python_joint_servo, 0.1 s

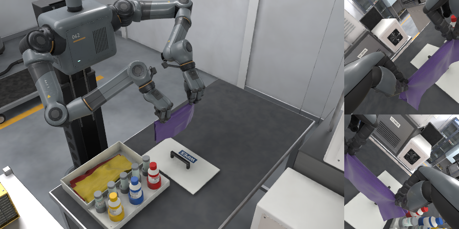R joints 39 23 -46 112 15 -95 55, 557 0 220, 2 0 -100, 99 12 2, 0, tips 17 36 124, 23 47 124, 6 46 124, -14 42 56. L joints 57 76 -68 125 48 -56 61, 565 164 220, 1 0 -100, -97 25 -1, 0, tips 16 -37 124, 24 -48 124, 6 -46 124, -14 -43 56. Torso joints 730. Base. Camera 1260 -699 1039, -53 57 -63, 73 68 0
right.servo_j([0.687, 0.393, -0.801, 1.947, 0.267, -1.650, 0.956])
right.gripper.move(0.000)
right.move_thumb(0.017, 0.036, 0.124)
right.move_index(0.023, 0.047, 0.124)
right.move_middle(0.006, 0.046, 0.124)
right.move_ring(-0.014, 0.042, 0.056)
left.servo_j([1.001, 1.335, -1.189, 2.187, 0.846, -0.974, 1.056])
left.gripper.move(0.000)
left.move_thumb(0.016, -0.037, 0.124)
left.move_index(0.024, -0.048, 0.124)
left.move_middle(0.006, -0.046, 0.124)
left.move_ring(-0.014, -0.043, 0.056)
torso.move(0.730)
base.move(0.000, 0.000, 0.000)

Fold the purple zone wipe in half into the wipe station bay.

right.servo_j([0.689, 0.391, -0.802, 1.937, 0.268, -1.642, 0.956])
right.move_thumb(0.021, 0.064, 0.112)
right.move_index(0.023, 0.034, 0.118)
right.move_middle(0.006, 0.035, 0.117)
right.move_ring(-0.013, 0.042, 0.057)
left.servo_j([1.001, 1.331, -1.190, 2.178, 0.850, -0.970, 1.050])
left.move_thumb(0.020, -0.065, 0.112)
left.move_index(0.023, -0.035, 0.119)
left.move_middle(0.006, -0.035, 0.117)
left.move_ring(-0.013, -0.042, 0.057)
base.move(-0.033, 0.001, -0.066)
